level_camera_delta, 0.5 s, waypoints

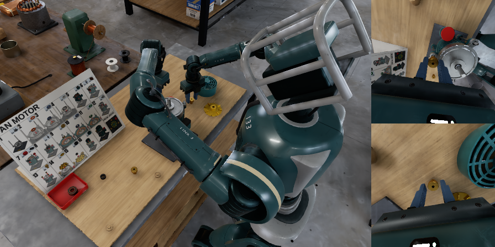R 53 935 962, 0 100 1, 82 0 57, 36. L -100 738 779, -1 100 0, 83 1 -55, 24. Base. Camera 979, 2 76 65, 100 -3 0

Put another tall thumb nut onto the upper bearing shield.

R500500500500500500464 L500508500500524500476 B500500500
